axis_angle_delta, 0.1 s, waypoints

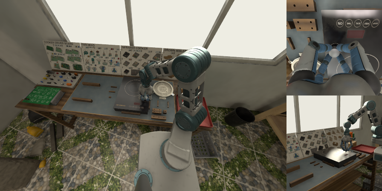R 453 172 103, 0 0 -100, 75 66 0, 27, tips 0 -23 156, 23 0 157, 0 23 157, -23 0 156. Base. Head 3 55. Camera 12 167 763, 57 3 -82, 5 -100 0

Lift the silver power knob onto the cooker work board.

position: 0.1 -1.0 2.0; rotation: 0.69 -0.64 0.34 0.2; gripper: 1.2; thumb: 0.0 2.8 -1.7; index: -4.1 0.0 -3.0; middle: 0.0 -4.2 -3.0; ring: 4.1 0.0 -3.0
base: 0.0 0.0 0.0
head: -0.4 -1.0
